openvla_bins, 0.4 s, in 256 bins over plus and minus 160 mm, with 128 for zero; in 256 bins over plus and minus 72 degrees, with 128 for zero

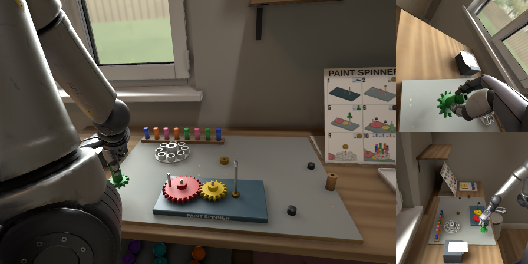R -209 95 605, 5 90 44, -44 -37 82, 17, tips 13 24 104, 20 53 105, 6 54 105, -8 36 48. Base. Camera 435, -6 -90 -43

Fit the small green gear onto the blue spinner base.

191 100 106 128 126 127 7 128 128 128 128 128 128 128 128 128 128 128 128 128 128 128
